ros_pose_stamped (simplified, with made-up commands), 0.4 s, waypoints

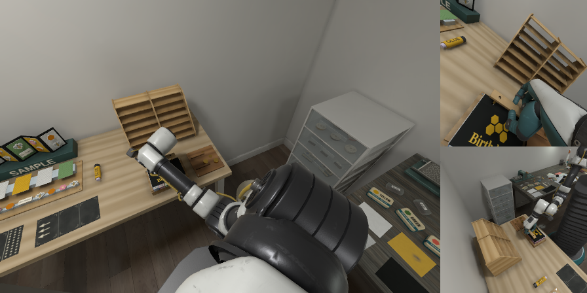R 521 -322 85, 0 5 -100, 89 -45 -2, 6, tips 18 31 107, 18 60 109, 6 45 63, -10 43 56, -22 42 51. Base. Head -55 48. Camera 37 -68 710, 39 -55 -74, -82 -58 0
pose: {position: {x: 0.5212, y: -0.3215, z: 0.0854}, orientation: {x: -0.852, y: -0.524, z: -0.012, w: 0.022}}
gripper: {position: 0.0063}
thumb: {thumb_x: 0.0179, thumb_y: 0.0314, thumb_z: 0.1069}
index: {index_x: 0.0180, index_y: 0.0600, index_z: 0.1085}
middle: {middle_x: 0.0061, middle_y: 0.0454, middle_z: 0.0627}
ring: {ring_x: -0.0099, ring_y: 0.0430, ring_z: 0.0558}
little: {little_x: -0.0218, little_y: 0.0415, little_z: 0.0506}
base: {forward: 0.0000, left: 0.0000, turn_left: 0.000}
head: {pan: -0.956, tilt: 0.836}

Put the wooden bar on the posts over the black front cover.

pose: {position: {x: 0.5220, y: -0.3219, z: 0.0769}, orientation: {x: -0.849, y: -0.527, z: -0.021, w: 0.032}}
gripper: {position: 0.0000}
thumb: {thumb_x: 0.0181, thumb_y: 0.0358, thumb_z: 0.1045}
index: {index_x: 0.0192, index_y: 0.0527, index_z: 0.1050}
middle: {middle_x: 0.0061, middle_y: 0.0454, middle_z: 0.0626}
ring: {ring_x: -0.0100, ring_y: 0.0432, ring_z: 0.0557}
little: {little_x: -0.0214, little_y: 0.0415, little_z: 0.0505}
base: {forward: 0.0001, left: 0.0002, turn_left: 0.000}
